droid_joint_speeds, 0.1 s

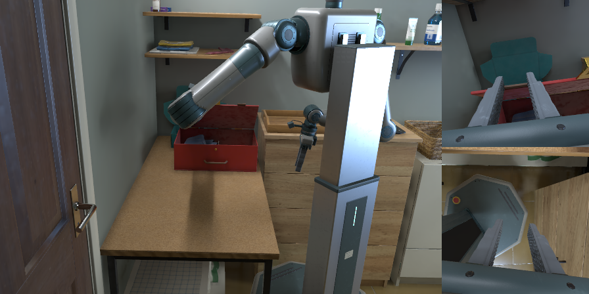R joints -11 18 -67 129 -9 -101 15, 171 -13 869, 14 8 -99, 76 -64 6, 44. L joints -6 59 -20 114 45 1 5, 589 320 1117, 85 -52 -13, -52 -85 0, 40. Torso joints 945. Base. Camera -1041 1154 1548, 80 -49 -34, -52 -86 2

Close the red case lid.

[0.00, 0.00, 0.00, 0.00, 0.00, 0.00, 0.00, 0.65, -0.13, 0.08, -0.09, -0.11, -0.04, 0.22, 0.00, 0.73, 0.000, 0.000, 0.000, 0.00]
